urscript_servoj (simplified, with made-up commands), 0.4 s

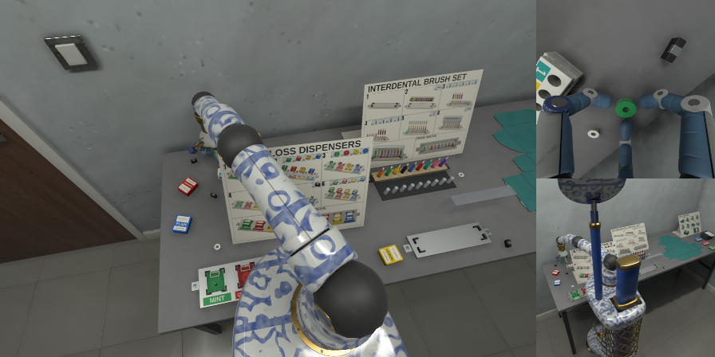R joints -25 79 -14 40 15 62 4, 662 220 7, 1 0 -100, 98 19 1, 40, tips 0 -28 132, 24 14 133, -25 14 133. Torso joints 569. Base. Head -10 57. Camera 10 139 801, 54 -10 -83, -17 -98 0
servoj([-0.4309, 1.3817, -0.2403, 0.6944, 0.2684, 1.0800, 0.0689])
rq_move(183)
set_thumb([0.000, -0.028, 0.132])
set_index([0.024, 0.014, 0.133])
set_middle([-0.025, 0.014, 0.133])
set_torso([0.569])
set_base([0.000, 0.000, 0.0000])
set_head([-0.1741, 0.9877])

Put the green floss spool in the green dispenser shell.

rq_move(202)
set_thumb([0.000, -0.023, 0.132])
set_index([0.020, 0.012, 0.133])
set_middle([-0.020, 0.012, 0.133])
